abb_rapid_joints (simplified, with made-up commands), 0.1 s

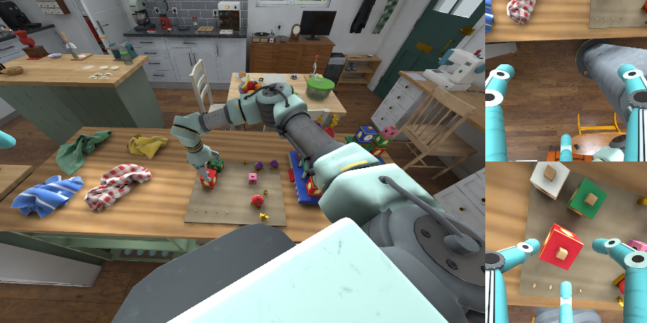R joints 89 15 -109 82 -122 92 -5, 545 -83 118, 4 -14 -99, -69 -72 7, 79, tips 0 -48 147, 41 24 147, -41 24 146. L joints 136 49 -94 104 -109 144 -85, 371 261 532, 0 0 -100, 0 -100 0, 142, tips 0 82 147, 71 -41 147, -71 -41 147. Torso joints 499. Base. Head -26 49. Camera 97 -32 671, 58 -28 -76, -44 -90 0
T_ROB_R: MoveAbsJ [88.6,14.7,-108.9,81.9,-121.6,91.9,-4.8], v10, fine, tool0;
T_ROB_R: g_MoveTo 79.4;
T_ROB_R: Set_thumb [0.0,-47.9,146.6];
T_ROB_R: Set_index [41.4,23.8,146.7];
T_ROB_R: Set_middle [-41.2,23.6,146.3];
T_ROB_L: MoveAbsJ [136.2,48.7,-94.2,104.1,-108.6,144.1,-85.3], v10, fine, tool0;
T_ROB_L: g_MoveTo 142.1;
T_ROB_L: Set_thumb [0.0,82.0,146.6];
T_ROB_L: Set_index [71.1,-41.0,146.5];
T_ROB_L: Set_middle [-71.1,-41.0,146.5];
Set_torso [499.3];
Set_base [0.0,0.0,0.0];
Set_head [-25.9,49.4];

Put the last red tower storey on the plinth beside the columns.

T_ROB_R: MoveAbsJ [85.9,14.1,-109.5,80.1,-122.7,89.9,-4.3], v150, fine, tool0;
T_ROB_R: g_MoveTo 79.6;
T_ROB_R: Set_thumb [0.0,-48.1,146.6];
T_ROB_R: Set_index [41.8,23.9,146.8];
T_ROB_R: Set_middle [-41.6,23.7,146.3];
Set_head [-25.8,49.4];
